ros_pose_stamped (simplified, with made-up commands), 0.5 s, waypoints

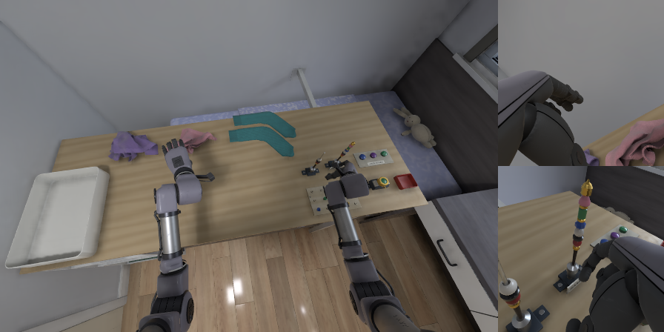R 505 -419 914, 34 23 -91, 45 -89 -6, 30, tips 15 15 110, 24 76 111, 5 44 74, -11 40 66, -27 38 60. L 607 209 1017, 52 24 -82, -80 -21 -57, 96, tips 15 12 123, 26 -105 124, 5 -106 125, -16 -106 122, -40 -102 103. Base. Camera 221 -8 1673, 43 -5 -90, -12 -99 0
right_pose: {position: {x: 0.5054, y: -0.4189, z: 0.9144}, orientation: {x: -0.952, y: -0.222, z: -0.197, w: 0.077}}
right_gripper: {position: 0.0296}
right_thumb: {thumb_x: 0.0153, thumb_y: 0.0155, thumb_z: 0.1096}
right_index: {index_x: 0.0236, index_y: 0.0763, index_z: 0.1106}
right_middle: {middle_x: 0.0050, middle_y: 0.0439, middle_z: 0.0740}
right_ring: {ring_x: -0.0113, ring_y: 0.0402, ring_z: 0.0662}
right_little: {little_x: -0.0271, little_y: 0.0378, little_z: 0.0595}
left_pose: {position: {x: 0.6065, y: 0.2090, z: 1.0174}, orientation: {x: -0.766, y: 0.569, z: -0.144, w: 0.263}}
left_gripper: {position: 0.0960}
left_thumb: {thumb_x: 0.0150, thumb_y: 0.0120, thumb_z: 0.1231}
left_index: {index_x: 0.0259, index_y: -0.1054, index_z: 0.1244}
left_middle: {middle_x: 0.0050, middle_y: -0.1062, middle_z: 0.1253}
left_ring: {ring_x: -0.0161, ring_y: -0.1063, ring_z: 0.1217}
left_little: {little_x: -0.0397, little_y: -0.1020, little_z: 0.1032}
base: {forward: 0.0000, left: 0.0000, turn_left: 0.000}

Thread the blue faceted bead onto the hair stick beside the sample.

right_pose: {position: {x: 0.4917, y: -0.4612, z: 0.8945}, orientation: {x: -0.884, y: -0.466, z: -0.038, w: 0.005}}
right_gripper: {position: 0.0168}
right_thumb: {thumb_x: 0.0155, thumb_y: 0.0251, thumb_z: 0.1083}
right_index: {index_x: 0.0228, index_y: 0.0672, index_z: 0.1092}
right_middle: {middle_x: 0.0050, middle_y: 0.0428, middle_z: 0.0740}
right_ring: {ring_x: -0.0113, ring_y: 0.0392, ring_z: 0.0662}
right_little: {little_x: -0.0271, little_y: 0.0368, little_z: 0.0595}
left_pose: {position: {x: 0.6065, y: 0.2093, z: 1.0174}, orientation: {x: -0.766, y: 0.569, z: -0.144, w: 0.263}}
base: {forward: 0.0002, left: 0.0001, turn_left: 0.000}
